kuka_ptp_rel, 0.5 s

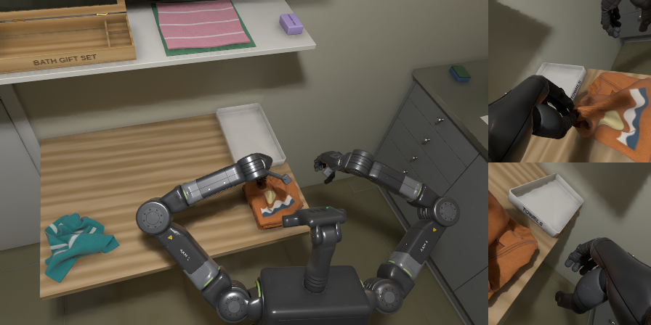R joints 136 45 -83 108 -93 80 -133, 549 -127 152, 4 1 -100, 94 34 4, 43, tips 15 18 124, 21 76 125, 4 76 125, -12 76 122, -27 79 110. L joints 147 45 -85 112 96 -79 48, 498 108 198, 7 -3 -100, -91 41 -7, 0, tips 15 -45 122, 20 -58 125, 4 -55 124, -13 -52 122, -28 -54 109. Torso joints 86. Base. Camera -282 319 1244, 63 -12 -77, -7 -99 9

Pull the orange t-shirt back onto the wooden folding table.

R: PTP_REL {A1 -2.09, A2 -8.32, A3 -0.52, A4 -6.31, A5 -0.73, A6 -1.49, A7 -0.73}
R: GRIP(43.3)
L: PTP_REL {A1 2.39, A2 4.16, A3 -0.48, A4 5.86, A5 -1.24, A6 -4.31, A7 8.61}
